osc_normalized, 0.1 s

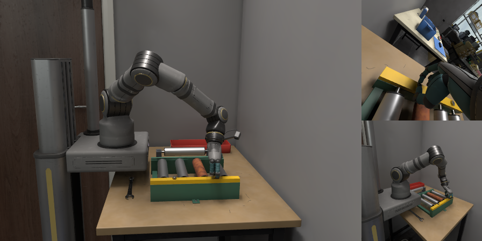R 406 -195 77, 1 0 -100, -32 -95 0, 3, tips 14 26 90, 19 47 91, 5 37 57. Base. Camera 207 -1098 465, 9 97 -21, 100 -9 1

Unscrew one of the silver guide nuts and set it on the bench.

[0.002, -0.003, 0.000, 0.002, -0.003, 0.330, 1.00, 0.000, 0.000, 0.000, 0.000, 0.000, 0.000, 0.000, 0.000, 0.000, 0.000, 0.000, 0.000]
